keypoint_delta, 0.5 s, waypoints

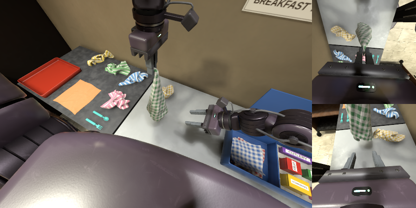R 156 434 196, -67 65 36, 48 0 88, 51. L -13 229 276, 0 100 1, -48 1 -88, 8. Base. Head 20 58. Camera 663, 0 85 53, 100 0 0

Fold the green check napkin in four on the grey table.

R506502497487481507488481507 L510431504501499503497499495 B500500500
